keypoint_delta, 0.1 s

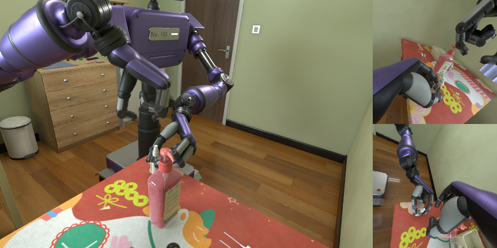R -121 298 653, -7 100 -5, 96 8 28, 25, tips 28 46 196, 29 118 198, 11 76 129, -17 70 115, -37 68 104. L -84 478 684, -63 48 -61, -71 -3 71, 29, tips 26 -53 217, 42 -107 218, 11 -110 219, -18 -75 98, -39 -73 89. Camera 553, 2 42 91, 100 -6 0

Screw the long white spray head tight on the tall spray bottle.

R500500500504500500495500498t500500500i500500500m500500500r500500499l500500500 L500501500511500489490499510t503473492i498511497m499513495r500500499l501501500
